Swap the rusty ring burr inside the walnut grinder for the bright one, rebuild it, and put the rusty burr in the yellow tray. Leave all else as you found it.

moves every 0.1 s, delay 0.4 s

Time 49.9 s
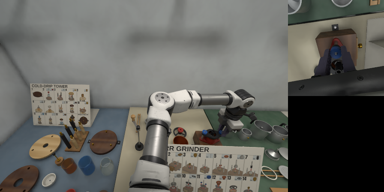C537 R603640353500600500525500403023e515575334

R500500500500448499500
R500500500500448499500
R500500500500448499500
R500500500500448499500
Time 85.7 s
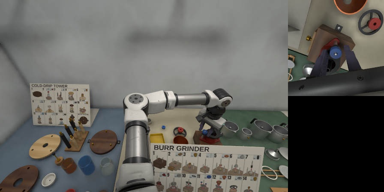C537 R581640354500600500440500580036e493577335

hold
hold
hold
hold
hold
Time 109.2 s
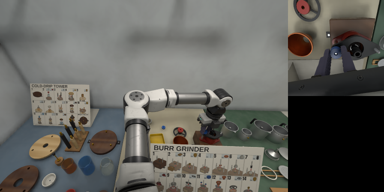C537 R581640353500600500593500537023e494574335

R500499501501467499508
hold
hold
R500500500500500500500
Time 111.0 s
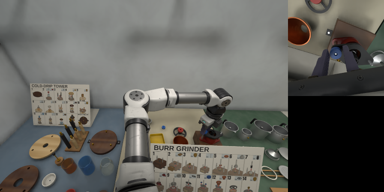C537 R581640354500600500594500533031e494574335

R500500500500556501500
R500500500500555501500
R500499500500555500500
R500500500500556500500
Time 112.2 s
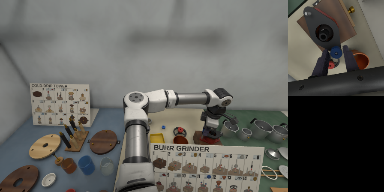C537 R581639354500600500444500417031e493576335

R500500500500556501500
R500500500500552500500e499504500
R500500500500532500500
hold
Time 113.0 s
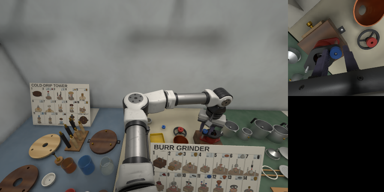C537 R581638354500600500410500544031e493576335

hold
hold
hold
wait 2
R500500500500496500500
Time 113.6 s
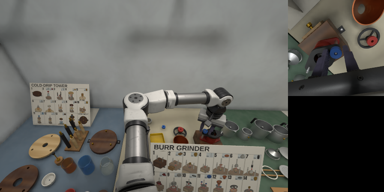C537 R581638354500600500411500545031e493576335

R500500500500477500500
R500500500500457500500
R500500500500447500500
R500500500500444499500e499501500
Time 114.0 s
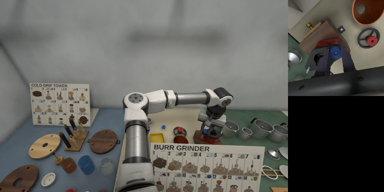C537 R581638354500600500409500543023e493576335

R500500500500444499500
R500500500500445499500
R500500500500445499500
R501500500500444499500
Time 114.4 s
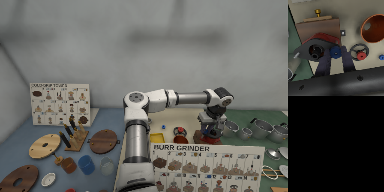C537 R581638354500600500404500471023e493576335

R501500500501444499500e498502500
R501500500501445499500
R501500501501445499500
R501500501501444499500
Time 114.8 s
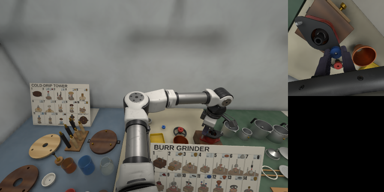C537 R581639354499600500457499410023e494575335

R501500501501444499500
R501500501501445499500
R501500501501445499500
R501500501501444499500
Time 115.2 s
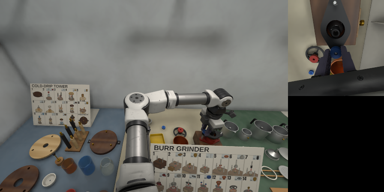C537 R581640354499600499538500407023e494576335

R501499501501444499500
R500499501501444499500
R500499501501445500500
R500498501501445500500e500499500
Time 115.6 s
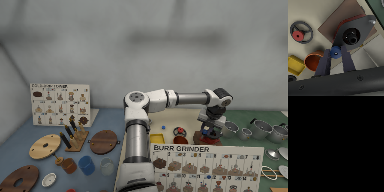C537 R581639353500600499594500466023e494575335

R500498501501444499500
R500498501501444500500
R500499501500445500500
R500499500500448500500
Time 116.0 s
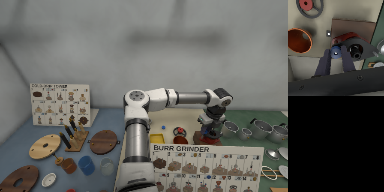C537 R581639353500600499589500546023e493574335

R500499500500467499500
hold
hold
hold
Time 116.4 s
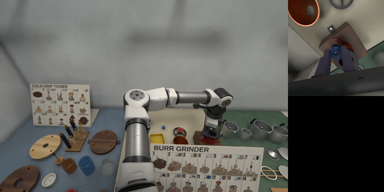C537 R581639354500600500527500596023e494572335

R500493500500506501500
R499486501500513501500
R495486505500517500500
R489491511500517500500
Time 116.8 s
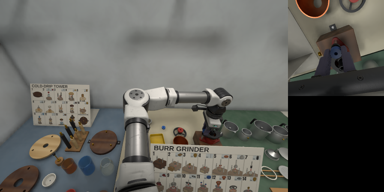C537 R581639354500600500517500599023e493572335

R480498521500517500500
R472504529500518500500
R467510535500518500500
R465513537500517500500
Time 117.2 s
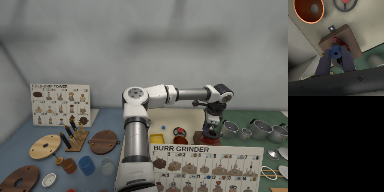C537 R579634356500600500539500592023e492570334

R464516538500517501500
R464518537501518501500
R465519537501518500500
R466519536501518500500
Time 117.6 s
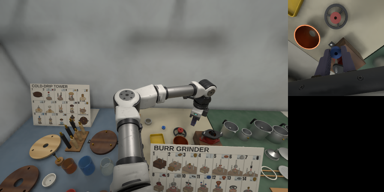C537 R565637370500600499562500579023e484573333

R466522536500518500500
R466524535500518500500
R468526534501518500500
R469527533501517501500
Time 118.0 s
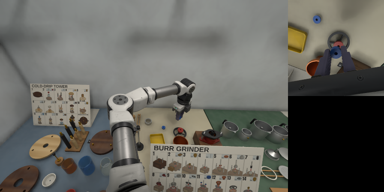C537 R550645386500600500580500560023e479578332

R471531531501517501500
R475533527501518500500
R483532518501518500500
R492528509501518500500
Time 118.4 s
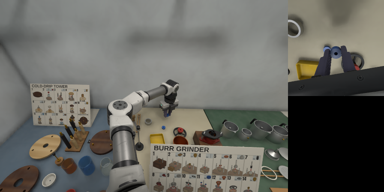C537 R536657401500600499593500536023e479585332

R498520503500517501500
R500512501500514501513
R501505500500508500500
R500502500500503500500
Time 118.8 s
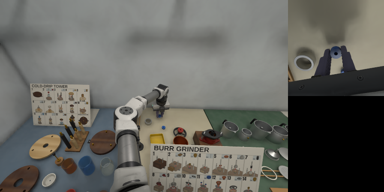C537 R528671409500600500599500510023e483593333

hold
hold
hold
hold
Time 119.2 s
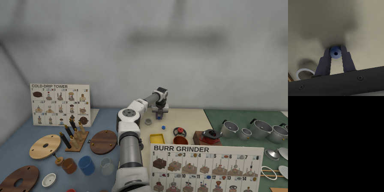C537 R528674409500600500600500497035e485594333

hold
R500500500500514500500
R500498500500527500540
R500487500500521500500
R502475499500510500500
R507466494500510500500
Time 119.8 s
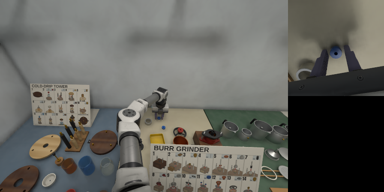C537 R528674409500600500599500488036e485594333

R514461487500516500500
R523461480500519500500
R530464474499519500500
R534469470499519500500
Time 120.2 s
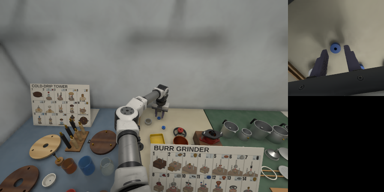C537 R529665408500600500593500464046e482589333

R536472468499519500500
R538475467500519500500
R539478466500519500500e509491502
R540480466499519500500e512494502
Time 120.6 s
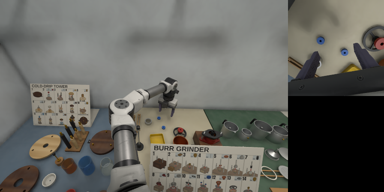C537 R541649398500600500579500439076e479580333

R540482465499519500500
R541484464499519500500
R541486464500519500500
R541489464500519500500
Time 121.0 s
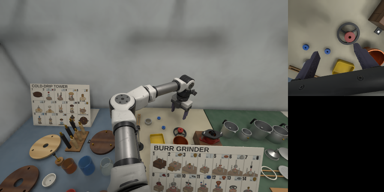C537 R558638383500600500559500419076e483575333

R541492464499519500500
R540496465499519500500
R536500469500518500500
R525507478500518500500
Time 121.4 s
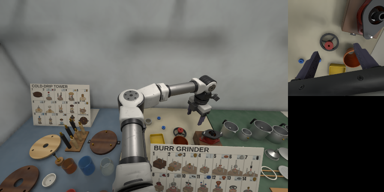C537 R575632368500600501533501406076e492572334

R515513487500517500500
R506517495500510500500
R502518498
R500512500500501500500
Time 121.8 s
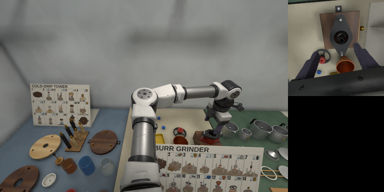C537 R590632355500600500505500400076e503572335

R500505500
hold
hold
R500507500
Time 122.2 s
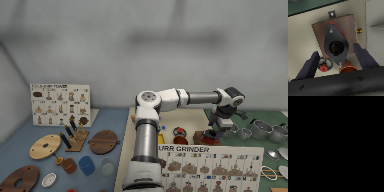C537 R592639353500600500496500400076e504575335

R500514499500499500460
R500511499500499500460
R500504500500500500460
hold
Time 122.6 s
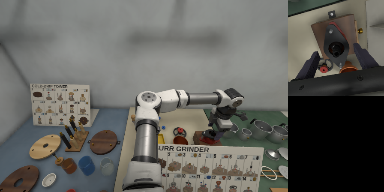C537 R592640353500600500496500400076e504576335

hold
hold
hold
R500500500500500500460
R500500500500500500490
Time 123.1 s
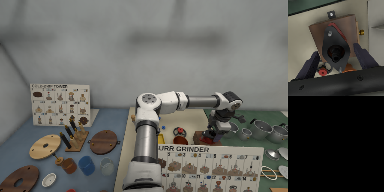C537 R592643353500600500496500400076e504577335

R500500500500500500490
R500500500500500500490
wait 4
R500489500
R500478500
R499473500
R497476502
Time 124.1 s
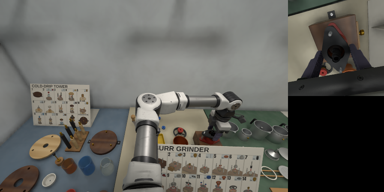C537 R592643353500600500496500400059e504577335

R491484508
R484492516
R475501525
R469509531
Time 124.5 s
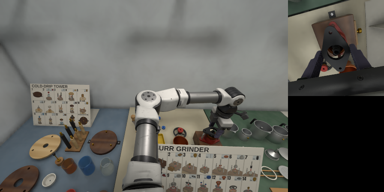C537 R591635353500600501496501400059e503572335

R466515534
R465518534
R465521534
R467523533
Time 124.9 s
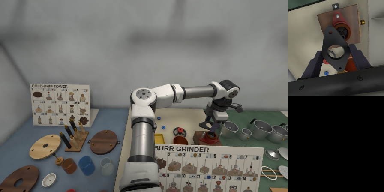C537 R583633362500600500496500400059e496573335

R468525532
R468526532
R469528531
R470530529
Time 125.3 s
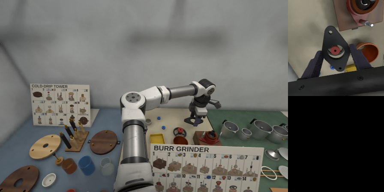C537 R568641376500600500496500400059e488578334

R472533527
R475535525
R482535517
R490531509
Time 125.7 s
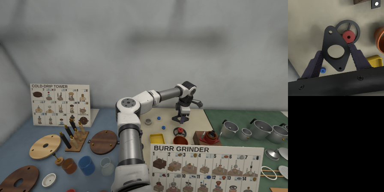C537 R555653390500600500496500400059e485584334

R496522504
R499515501500500500512
R500507500
hold
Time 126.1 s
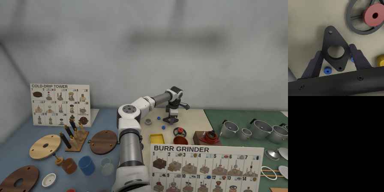C537 R545669398500600500496500400059e486592333

hold
hold
hold
R501488500500500500495
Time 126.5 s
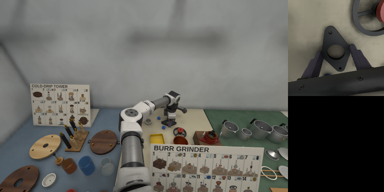C537 R545674399500600500496500400071e487594333

R502474499
R506461494
R511454489
R518453482e495479500
R524457476
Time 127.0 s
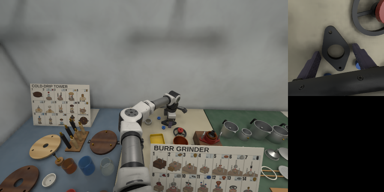C537 R545671399500600500496500400071e486591333

R529464472
R532468469
R535473466
R536478464
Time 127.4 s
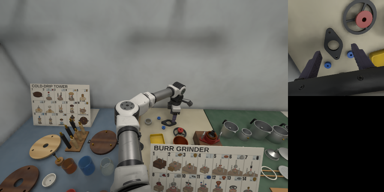C537 R551651393500600500496500400066e484582334

R538483463
R538487462
R539492462
R539499463
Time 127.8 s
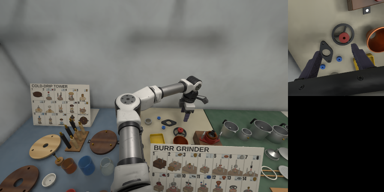C537 R565638380500600500496500400066e488575334

R534507467
R527514474
R516518485
R507518493
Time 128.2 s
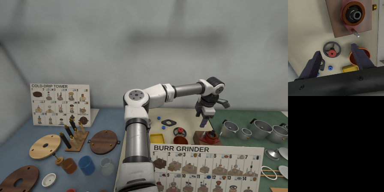C537 R582633363500600500496500400066e498572335

R502511498
hold
hold
hold
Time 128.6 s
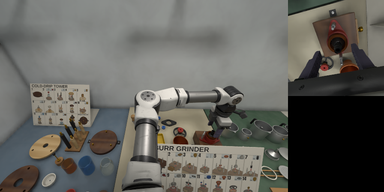C537 R591639354499600500496500400066e504576335

R500506499
R500511498
R500512498
R500509499
